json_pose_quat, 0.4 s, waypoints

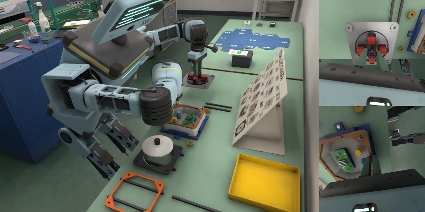R 336 7 63, -1 0 -100, -100 9 0, 6. L 399 273 132, 0 0 -100, -30 -95 0, 27. Base. Camera 668 -869 700, -33 77 -55, 93 35 -7
{"right": {"position": [0.336, 0.007, 0.063], "rotation": [0.003, 0.676, -0.737, 0.000], "gripper": 0.006}, "left": {"position": [0.399, 0.273, 0.132], "rotation": [0.001, -0.988, 0.154, 0.001], "gripper": 0.027}, "base": [0.000, 0.000, 0.000]}

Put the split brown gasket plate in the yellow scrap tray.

{"right": {"position": [0.342, 0.001, 0.110], "gripper": 0.000}, "left": {"position": [0.399, 0.273, 0.133], "gripper": 0.000}}
